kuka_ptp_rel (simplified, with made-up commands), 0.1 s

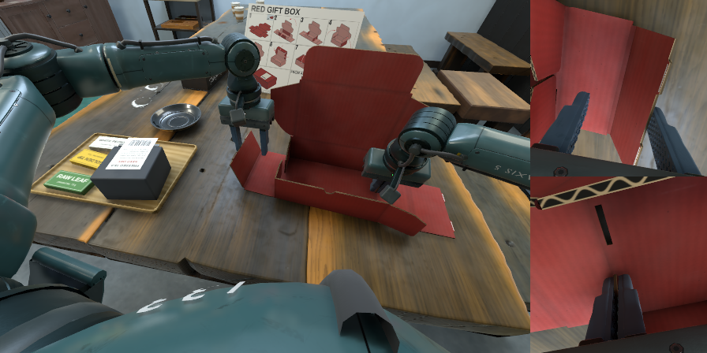R joints 85 35 -93 100 -111 78 -113, 516 -122 17, 30 1 -95, -2 100 0, 2. L joints 95 42 -95 93 96 -86 51, 495 190 73, 0 -7 -100, -1 100 -7, 56. Torso joints 250. Base. Head 18 47. Camera 104 25 418, 65 21 -73, 31 -95 0

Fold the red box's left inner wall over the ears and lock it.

R: GRIP(0.0)
L: PTP_REL {A1 -0.27, A2 0.78, A3 0.17, A4 0.48, A5 0.04, A6 0.51, A7 -0.18}
L: GRIP(41.3)
